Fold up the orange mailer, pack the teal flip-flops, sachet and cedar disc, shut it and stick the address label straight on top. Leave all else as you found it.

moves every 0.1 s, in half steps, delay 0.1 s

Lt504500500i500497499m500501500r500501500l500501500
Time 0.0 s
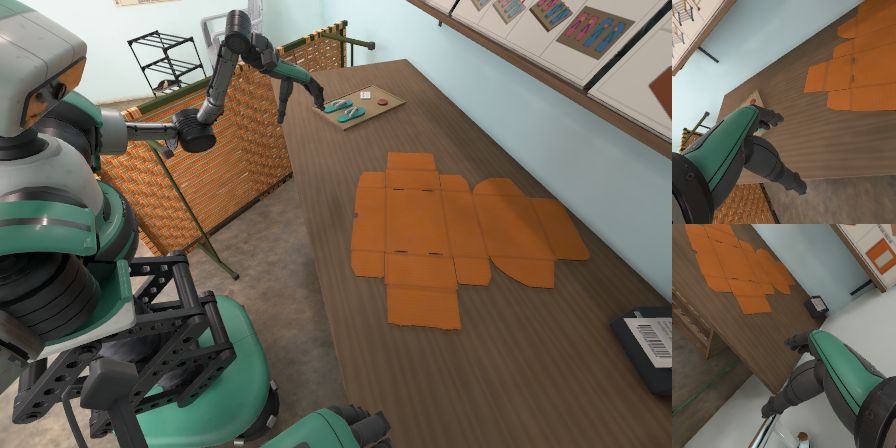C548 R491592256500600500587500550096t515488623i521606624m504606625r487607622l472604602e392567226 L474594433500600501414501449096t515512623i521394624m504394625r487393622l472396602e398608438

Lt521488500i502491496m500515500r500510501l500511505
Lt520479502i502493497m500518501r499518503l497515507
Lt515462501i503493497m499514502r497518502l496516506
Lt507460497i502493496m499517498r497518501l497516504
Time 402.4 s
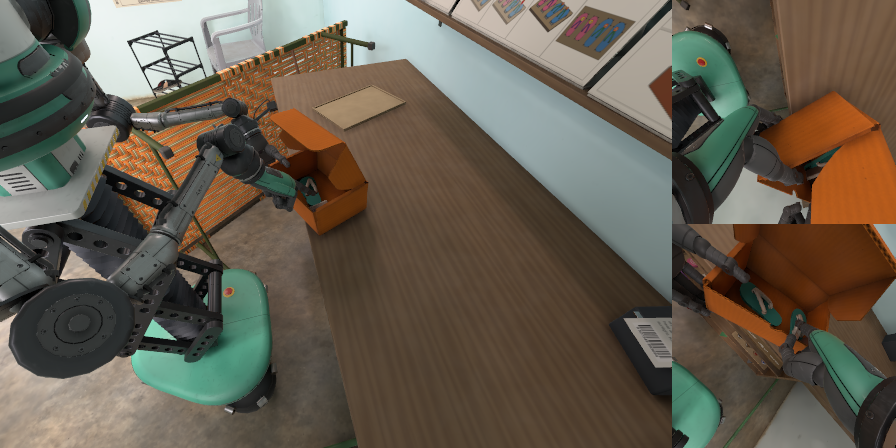C548 R462624371484598485587521544000t535584584i527644597m505540564r490538559l479538554e427574284 L461631416566520428513402485081t514500626i520400626m504408626r487407622l472406608e347596439

R508476467492510500500t502499501
R505486480
Rt501500500
hold
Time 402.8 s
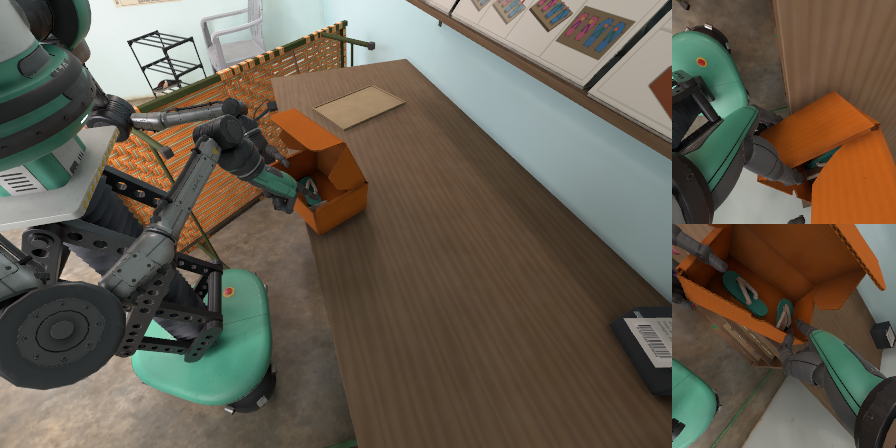C548 R463620365482597481589524538000t538583586i527644597m505540564r490538559l479538554e428572281 L461631416566520428513402485081t515500626i520400626m504408626r487407622l472406608e347596439

hold
R504504493496500499500
R508508485494498497500
R510508482494498497500
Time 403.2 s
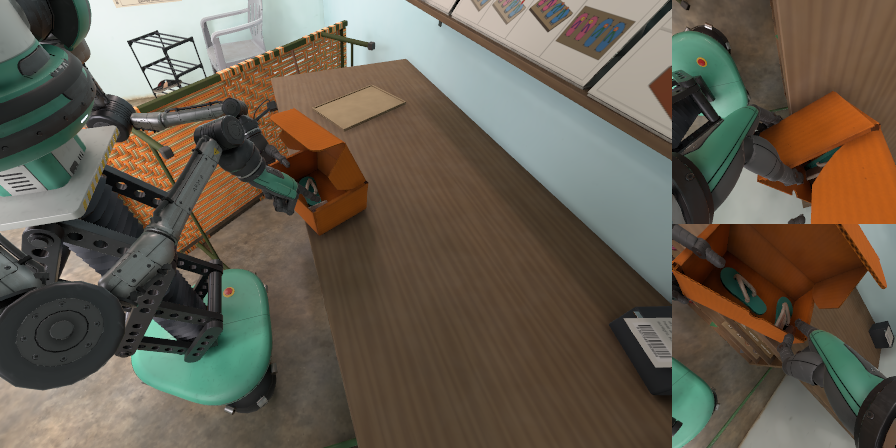C548 R464620363483596479589524538000t538583586i527644597m505540564r490538559l479538554e428571281 L461631416566520428513402485081t514500626i520400626m504408626r487407622l472406608e347596439

R510508482494498497500
R508510485494498497500
R507512490496498499500
R504514493
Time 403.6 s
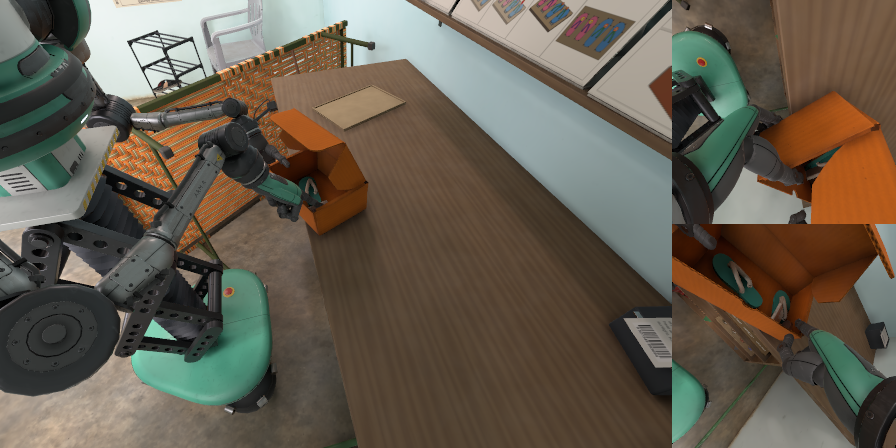C548 R466622360485596475589524538000t538583586i527644597m505540564r490538559l479538554e428571280 L461631416566520428514402485081t514500626i520400626m504408626r487407622l472406608e347596439

R503514494499498501500i500504494
R503514494i499505493
R503514494499500501500
R501508496499500501500i498505493
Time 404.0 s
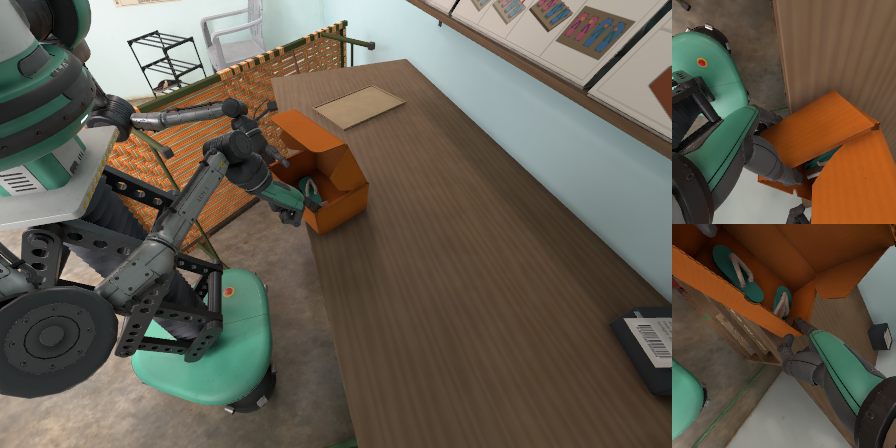C548 R466625359484595474588525539000t538583586i528647593m505540564r490538559l479538554e428571280 L461631416566521428514402484081t514500626i520400626m504408626r487407622l472406608e347596439

R501502499i497504493
Ri496504493
Ri495502497
R500500500i495501498
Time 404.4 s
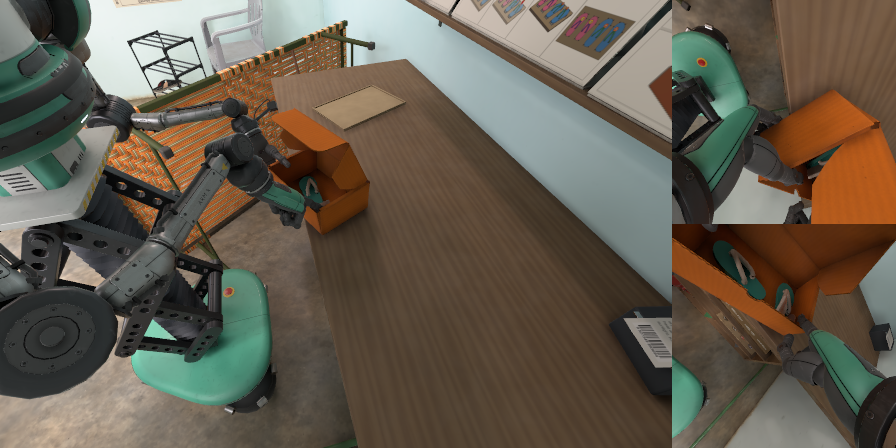C548 R466626358484595474588526540000t538583586i528650588m505540564r490538559l479538554e427571279 L461631415567521428514402484081t514500626i520400626m504408626r487407622l472406608e347596438

R497500500i495499501
R494502500i495495507
R494504500i496489514
R496506499i498488514
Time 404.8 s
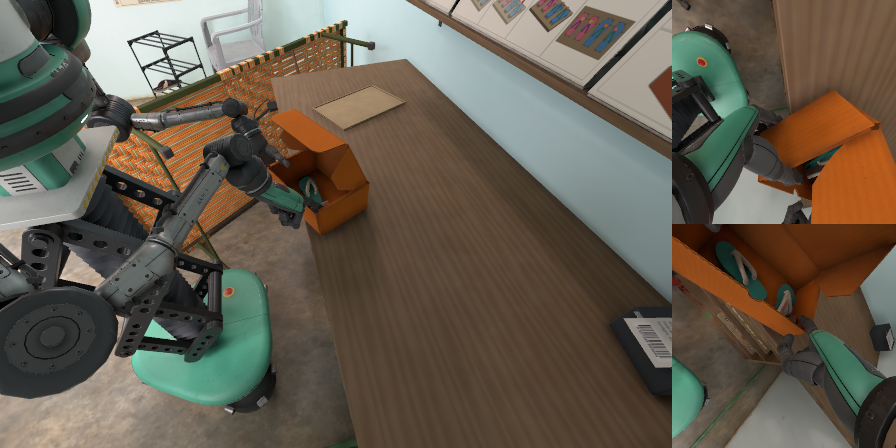C548 R466627359484595474588526540000t538583586i525648590m505540564r490538559l479538554e427571279 L461631416567521428514402484081t514500626i520400626m504408626r487407622l472406608e347596438

Ri500488513
R499502499i502490510
Ri503494506
Ri503500500
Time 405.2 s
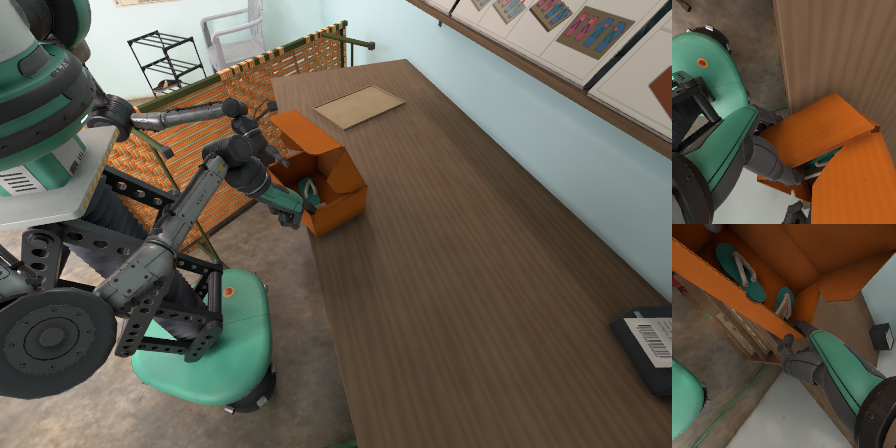C548 R466627359485595474588525540000t538583586i526638603m505540564r490538559l479538554e427571279 L461631416566521428514402484081t514500626i521400626m504408626r487407622l472406608e347596439

Ri503506493
R495502506500500503500i501510488
R493500510502500504500i499511486
R492498512i496509488
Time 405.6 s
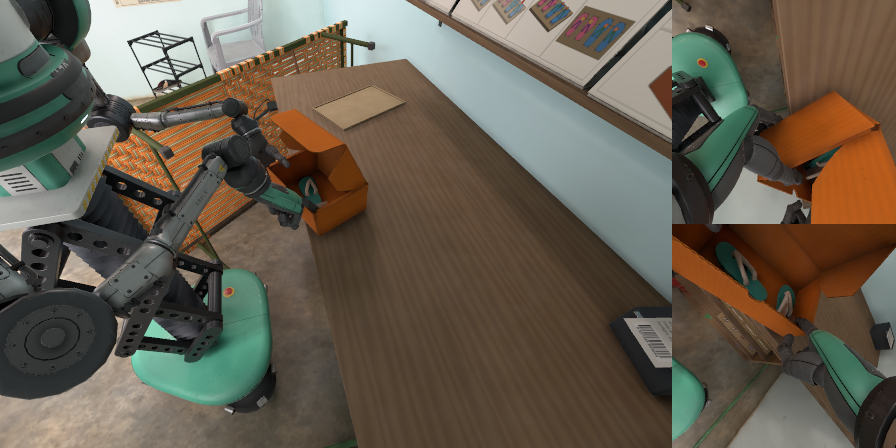C548 R465627359484595475588525539000t538583586i529646594m505540564r490538559l479538554e427571279 L461631416566521428514402484081t514500626i520400626m504408626r487407622l472406608e347596439

R494498513i497500501
R494500513i499495507
R494502513i501496506
R494502513
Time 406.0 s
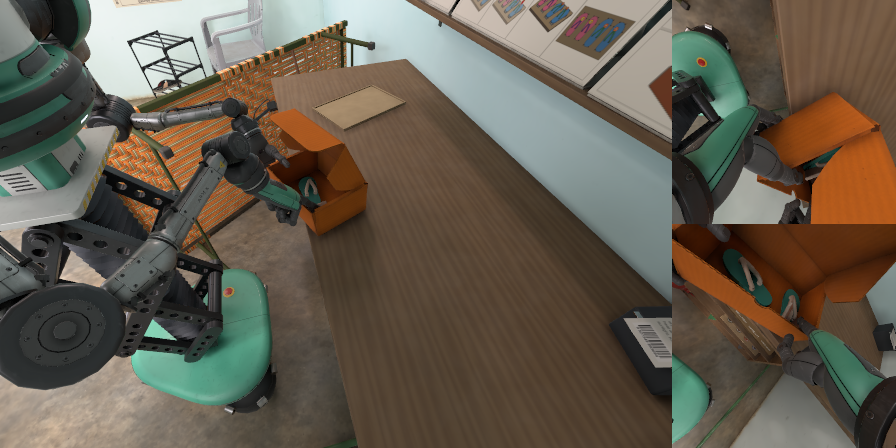C548 R463627362483595475588526539000t538583586i526646594m505540564r490538559l479538554e427573282 L461631416566520428514402485081t514500626i521400626m504408626r487407622l472406608e347596439

R495500512
R498500509i501500499
hold
hold
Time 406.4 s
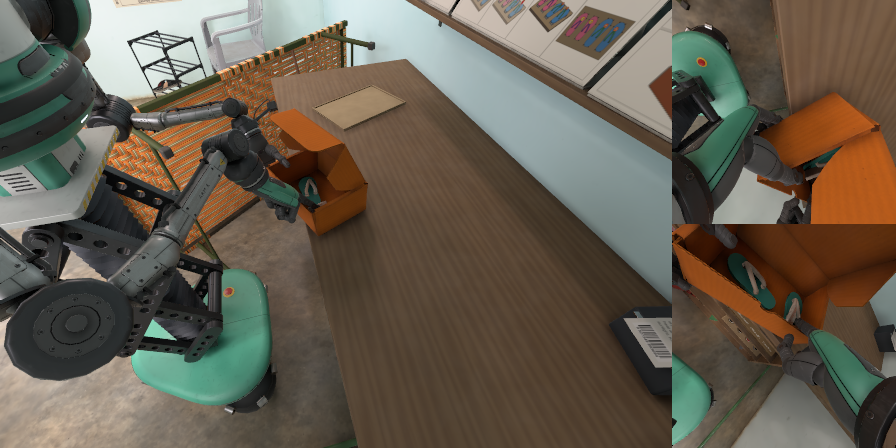C548 R463628364483595475588526539000t538583586i527644596m505540564r490538559l479538554e428574284 L461631416566520428514402485081t514500626i521400626m504408626r487407622l472406608e347596439

Ri500503497 Lt501471501i499520503
R497496500501502501500
R495482503509508508500i500502498
R493466507514516515500i500498502
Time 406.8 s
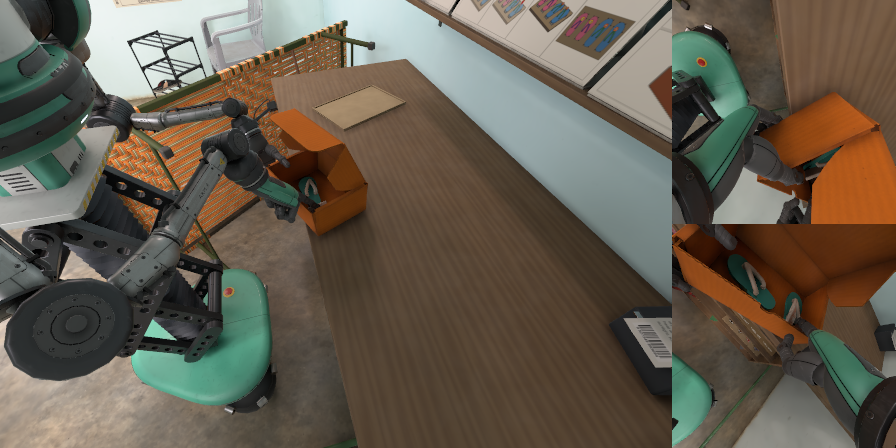C548 R462627364481595476588527539000t538583586i527646594m505540564r490538559l479538554e428574284 L461631416566520428513402485080t515500626i520401626m504408626r487407622l472406608e347596439

R496466510517520520500
R499474513518522522500i500501498
R501478514521522522500e500498500
R501480517521522522500
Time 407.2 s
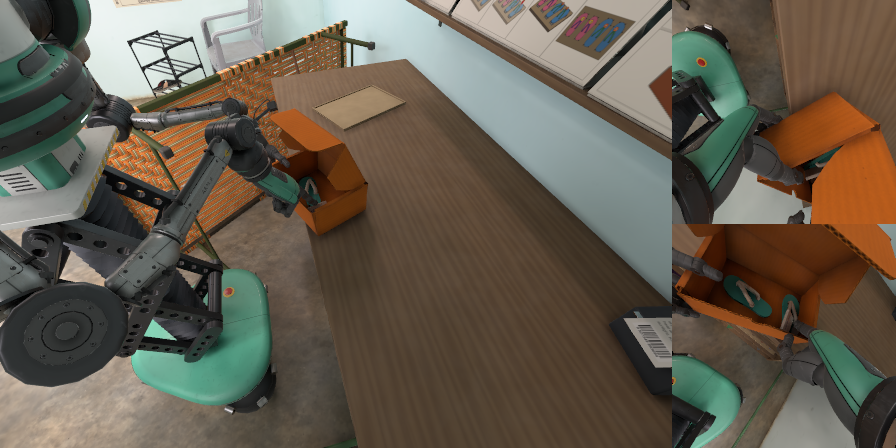C548 R461620368465594493589535529000t538583586i527642599m505540564r490538559l479538554e427574283 L461631416566520428513402485080t515500626i520401626m504408626r487407622l472406608e347596439

R502480515519522520500
R499482516519522520500
R499482516521524522500
R501484514519522520500
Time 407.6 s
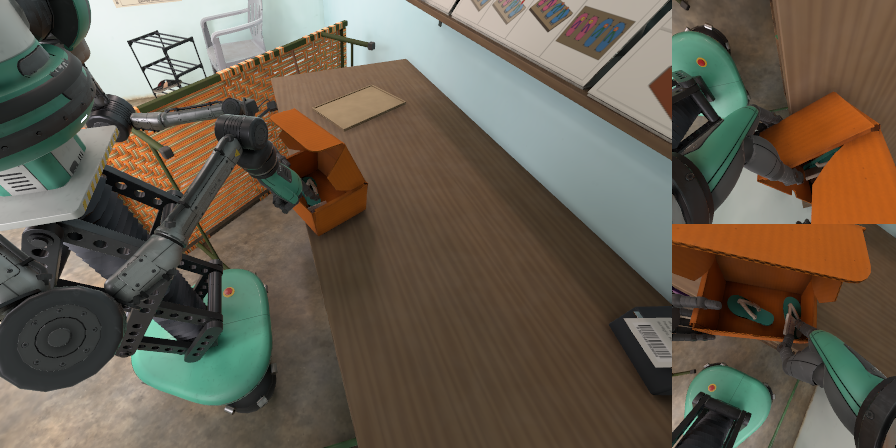C548 R461616372452587514587545520000t538583586i527643598m505540564r490538559l479538554e426574283 L461631416566520428513402485080t515500626i520401626m504408626r487407622l472406608e347596439

R500490508511512512500
R499496504504504504500
hold
hold
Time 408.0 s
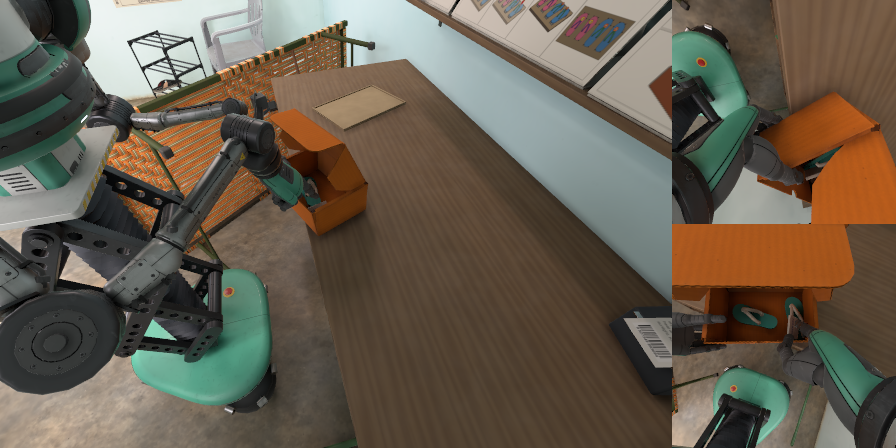C548 R461614374447581525585550516000t538583586i527643598m505540564r490538559l479538554e425575283 L461631416566520428513402485080t515500626i520401626m504408626r487407622l472406608e347596439

R482482487t500484519i499492509m500496515r500502507l500501505
R468468476499496499500t477444539i497455528m500510550
R478478480497480489500i497453525m501528557
R492498490495462479500m501531540
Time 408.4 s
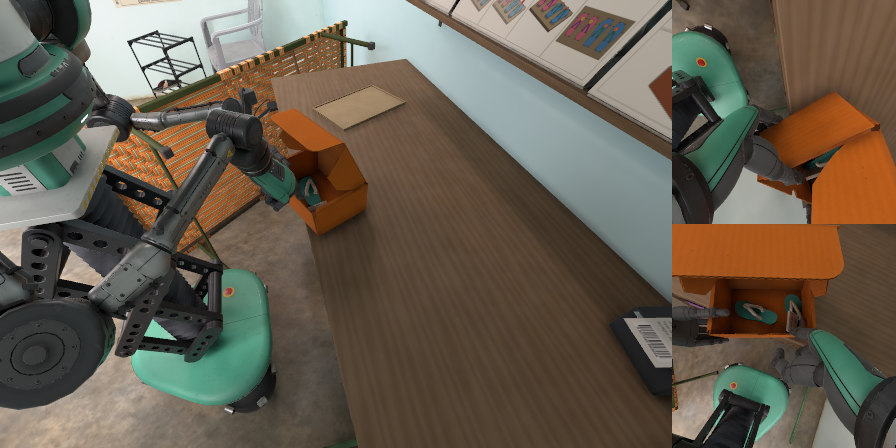C548 R457610371448582523585549519011t529552617i524615620m505539600r490539565l479539559e424574280 L461631416566520428513402485080t515500626i520401626m504408626r487407622l472406608e347596439

R504506496492452474500i500488501
R508508497490450472500t498486500i500493500
R510506495490452472500t499488500i500489500
R510506495492452474500t499496500i500488500
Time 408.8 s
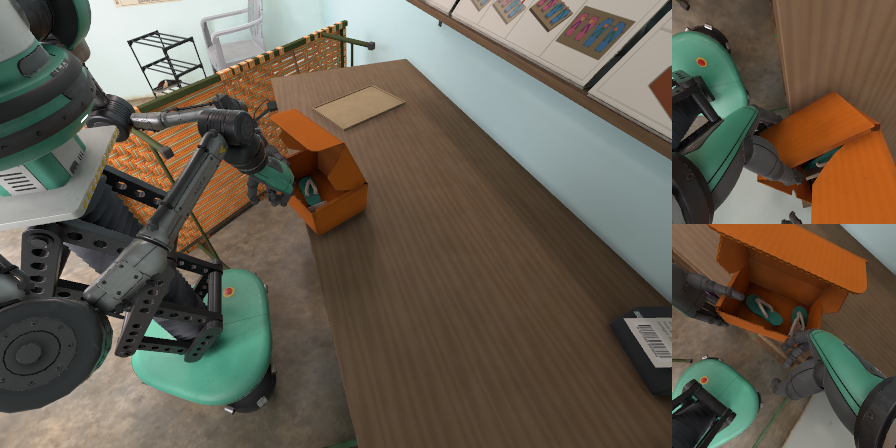C548 R458612369461592501582534546041t516523625i523591626m506566625r490540566l478539559e426572278 L461631416566520428513402485080t515500626i520401626m504408626r487407622l472406608e347596439

R510504498492452474500t500503500i500489500
R513504501493452472500t500505500i500488500
R514502502493452472500t500505500i500488500
R516502501491452471500t500501500i500495500
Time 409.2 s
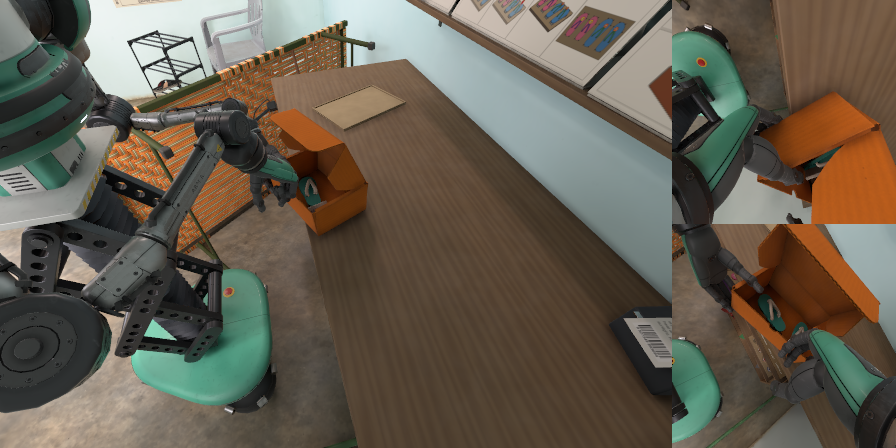C548 R462613368483597484566523572033t515523625i523575626m506566625r490540566l478539559e427569278 L461631416566520428513402485080t515500626i520401626m504408626r487407622l472406608e347596439

R514500502490452472500t501512497i500498499m500495498r500501499
R514500505492452474500t500503500i500497500m501500500r500501500
R517498508492452474500t500505499i500496500m500498500
R517500508492452474500t501512496i499491498m500495498r500500498l501500498
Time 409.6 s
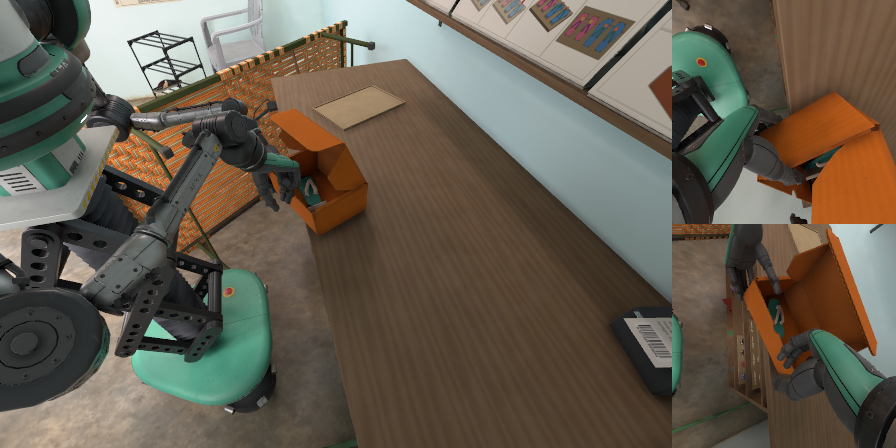C548 R466613368511597476540518590022t516530624i524569625m507564625r490541566l478539559e429567277 L461631416566520428513402485080t515500626i520401626m504408626r487407622l472406608e347596439

R519498509492452474500t500498500i500498500m500502500r500499500l501500500
R518498510492452474500l500500501
R518500513492452474500
R518500516493450475500
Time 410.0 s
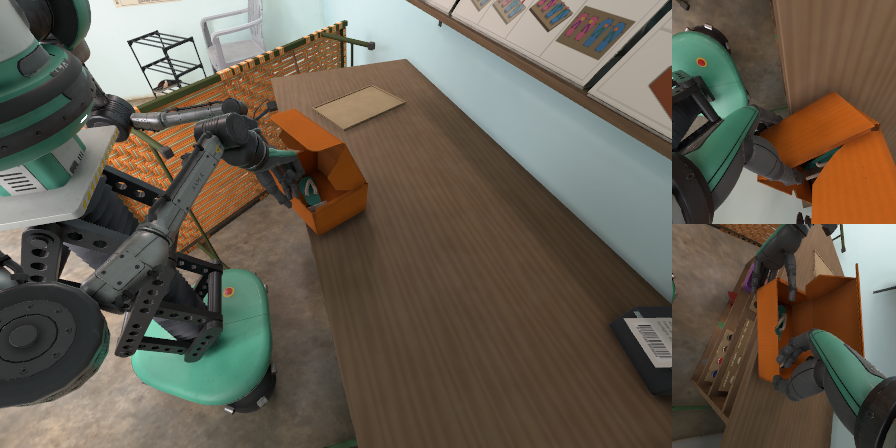C548 R471613371538590479509519598022t515529624i523566625m507566625r490540566l479539559e431564276 L461631416566520428513402485080t515500626i520401626m504408626r487407622l472406608e347596439

R519502520493450475500
R520506523492452476500
R523516534490454478500e521492522
R523528540491460484500
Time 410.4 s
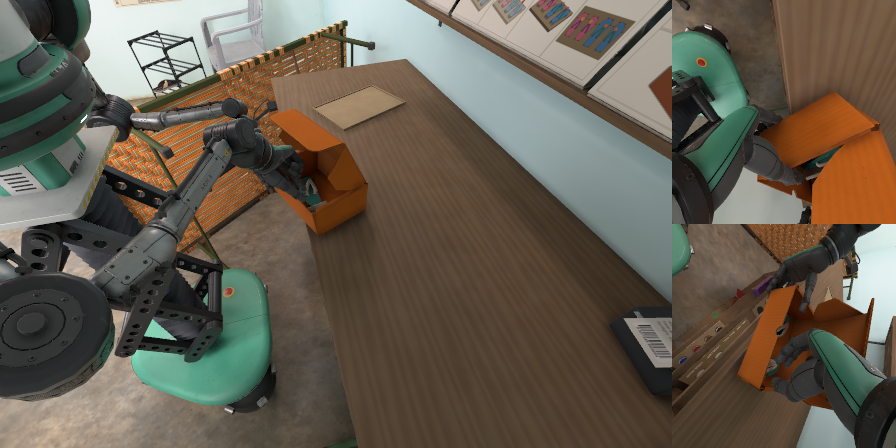C548 R477614376559580492477527594024t515528624i523566625m507567625r490540566l478539560e433562277 L461631416566520428513402485080t515500626i520401626m504408626r487407622l472406608e347596439

R521536540494480495500
R513540533497498503500
R505526521
R499508507501502501500
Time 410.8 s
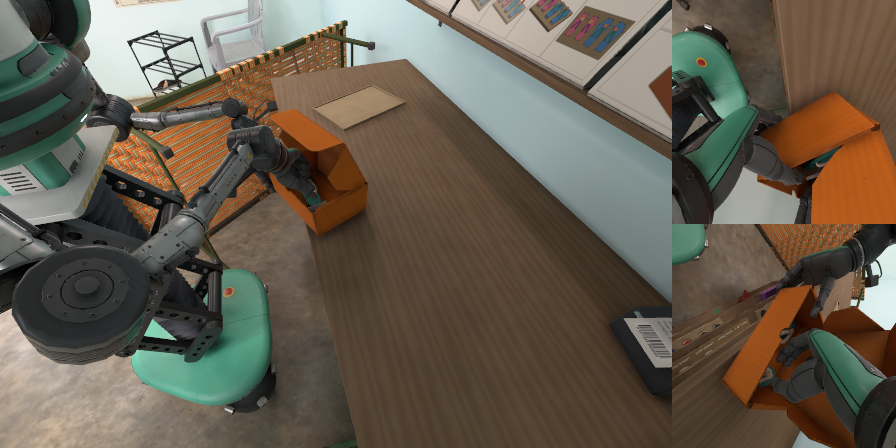C548 R481621384563578496466532589024t515528624i523566625m507567625r490540566l478539560e437564286 L461631416566520428513402485080t515500626i520401626m504408626r487407622l472406608e347596438

hold
hold
R507510498497498500500
R514522496493496502500
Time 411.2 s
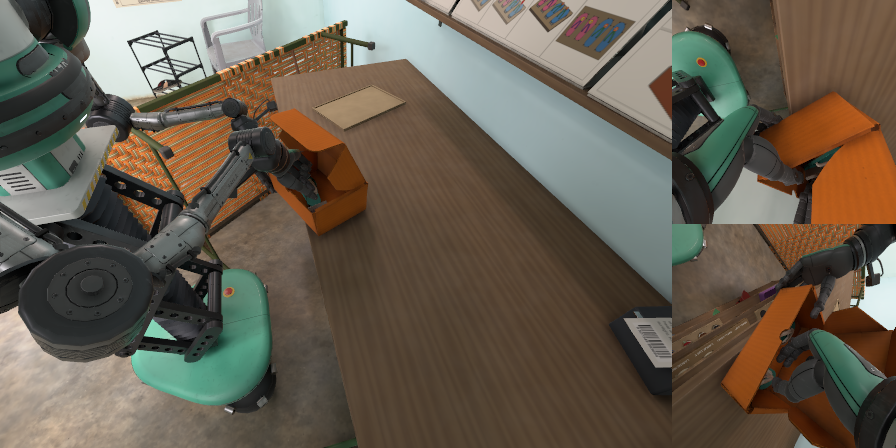C548 R481622384563578496467531589024t515528624i523566625m507567625r490540566l478539560e437565286 L461631416566520428513402485080t515500626i520401626m504408626r487407622l472406608e347596438

R514526496493496502500
R511526497493496502500
R511522497492498503500
R508520497493502507500
